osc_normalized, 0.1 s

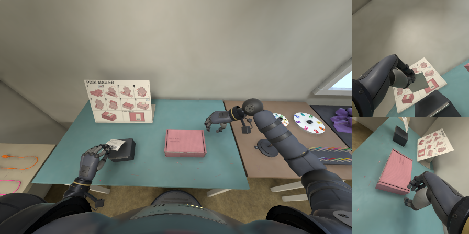R 469 -190 965, 0 0 -100, 24 97 0, 30, tips 15 25 124, 21 69 125, 4 69 125, -12 70 122, -27 72 109. L 333 318 988, 86 -18 -47, -46 10 -88, 0, tips 15 -39 124, 21 -50 126, 4 -51 125, -13 -46 121, -28 -49 109. Base. Head 2 52. Camera 125 2 1509, 62 2 -79, 3 -100 0

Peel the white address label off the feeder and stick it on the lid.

[0.000, 0.000, 0.000, 0.000, 0.000, 0.000, 0.37, 0.000, 0.000, 0.000, 0.000, 0.000, 0.000, 0.000, 0.000, 0.000, 0.000, 0.000, 0.000, 0.000, 0.000, 0.000, 0.017, -0.033, -0.001, 0.007, 0.018, 0.020, 1.00, 0.000, 0.000, 0.000, 0.000, 0.000, 0.000, 0.000, 0.000, 0.000, 0.000, 0.000, 0.000, 0.000, 0.000, 0.000, 0.000, 0.000, 0.000, 0.000, 0.000]
